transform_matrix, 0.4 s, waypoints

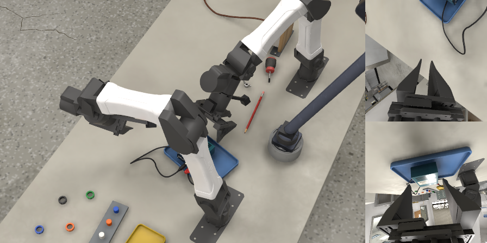R 199 107 70, 11 62 -78, -98 20 2, 75. L 378 238 140, 9 -53 -84, -13 83 -54, 22. Camera -255 997 1524, 30 -49 -82, -85 -52 0
right matrix: -0.168 -0.979 0.111 0.199 -0.758 0.201 0.621 0.107 -0.630 0.020 -0.776 0.070; gripper: 0.075
left matrix: -0.988 -0.132 0.086 0.378 -0.157 0.833 -0.530 0.238 -0.001 -0.537 -0.843 0.140; gripper: 0.022

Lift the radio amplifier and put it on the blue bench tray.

right matrix: -0.160 -0.981 0.110 0.188 -0.754 0.193 0.628 0.072 -0.637 0.018 -0.771 0.104
left matrix: -0.987 -0.132 0.087 0.378 -0.158 0.833 -0.530 0.238 -0.003 -0.537 -0.844 0.140
